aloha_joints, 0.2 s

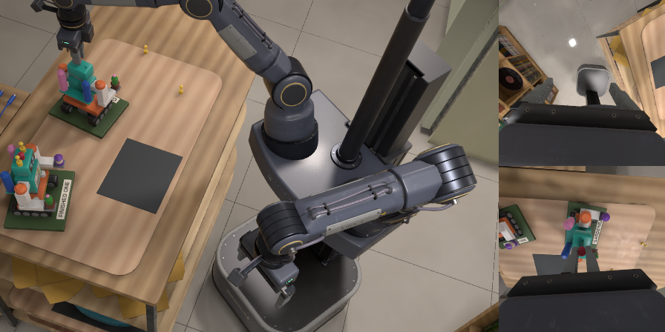R joints 25 34 -23 54 -2 80 5, 460 -583 1091, 1 -1 -100, -73 -68 0, 14. L joints -13 20 0 79 -20 86 16, 475 198 1190, 0 0 -100, 0 -100 0, 110. Torso joints 579. Base. Camera 860 433 2237, -42 -36 -83, -79 60 13
[-0.233, 0.353, 0.005, 1.385, -0.343, 1.495, 0.280, 1.00, 0.433, 0.589, -0.404, 0.945, -0.035, 1.394, 0.079, 0.13, 0.579, 0.000, 0.000, 0.000]

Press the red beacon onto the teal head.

[-0.233, 0.353, 0.005, 1.385, -0.343, 1.495, 0.279, 1.00, 0.429, 0.585, -0.404, 0.952, -0.038, 1.391, 0.082, 0.00, 0.579, 0.000, 0.000, 0.000]
